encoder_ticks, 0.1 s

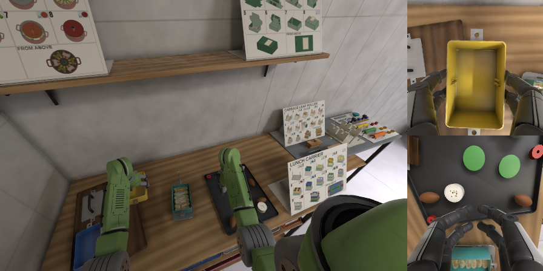R joints 11 -10 52 64 130 134 -52, 491 -274 950, 0 0 -100, -99 14 0, 7, tips 18 -11 147, 18 11 147, -18 11 147, -18 -12 146. L joints -5 3 51 52 143 106 -118, 629 166 989, 32 4 -95, 2 -100 -4, 94, tips 18 56 148, 18 -54 147, -18 -54 147, -18 56 147. Torso joints 834. Base. Camera 115 -28 1691, 72 -25 -65, -32 -95 0
2168,1938,2639,2771,3532,3571,1454,7,18,-11,147,18,11,147,-18,11,147,-18,-12,146,1990,2081,2624,2641,3670,3250,706,94,18,56,148,18,-54,147,-18,-54,147,-18,56,147,834,0,0,2048

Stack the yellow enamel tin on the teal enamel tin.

2168,1938,2639,2771,3532,3570,1455,7,18,-11,147,18,12,147,-18,12,146,-18,-12,146,1928,2017,2681,2684,3638,3313,689,79,18,34,148,18,-18,144,-18,-18,144,-18,16,143,834,0,0,2048
